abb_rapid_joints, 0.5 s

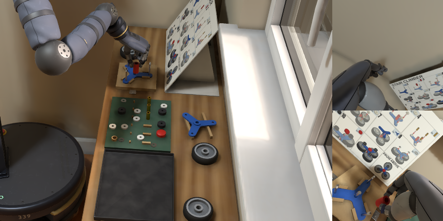R joints 18 51 -54 123 9 -74 69, 432 -212 859, 0 0 -100, 99 -11 0, 6, tips 15 31 125, 16 60 126, 7 45 62, -10 43 56, -22 42 51. L joints 87 -7 -36 71 26 -115 41, 610 -23 1314, 0 0 -100, -100 0 0, 96, tips 15 12 123, 21 -106 124, 4 -106 125, -13 -107 122, -28 -104 102. Torso joints 782. Camera 111 -1605 1815, 24 74 -63, 97 -24 8
T_ROB_R: MoveAbsJ [17.9,50.7,-53.6,122.5,8.8,-73.6,69.4], vmax, fine, tool0;
T_ROB_R: g_MoveTo 5.8;
T_ROB_R: Set_thumb [15.1,31.4,124.6];
T_ROB_R: Set_index [15.5,59.5,125.8];
T_ROB_R: Set_middle [6.7,45.0,62.4];
T_ROB_R: Set_ring [-10.1,42.9,55.8];
T_ROB_R: Set_little [-21.8,41.9,50.8];
T_ROB_L: MoveAbsJ [87.2,-6.7,-36.3,71.2,25.8,-115.2,41.0], vmax, fine, tool0;
T_ROB_L: g_MoveTo 96.0;
T_ROB_L: Set_thumb [15.0,12.0,123.1];
T_ROB_L: Set_index [21.1,-105.7,124.2];
T_ROB_L: Set_middle [4.0,-106.2,125.3];
T_ROB_L: Set_ring [-12.5,-106.9,121.5];
T_ROB_L: Set_little [-28.1,-104.4,102.2];
Set_torso [782.4];

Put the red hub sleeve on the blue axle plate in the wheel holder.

T_ROB_R: MoveAbsJ [21.7,45.3,-56.9,120.1,10.3,-70.8,60.7], vmax, fine, tool0;
T_ROB_R: g_MoveTo 0.0;
T_ROB_R: Set_thumb [16.2,46.9,119.5];
T_ROB_R: Set_index [18.0,44.3,120.6];
T_ROB_R: Set_middle [6.6,45.0,62.3];
T_ROB_R: Set_ring [-10.3,43.2,55.6];
T_ROB_R: Set_little [-21.3,41.5,51.3];
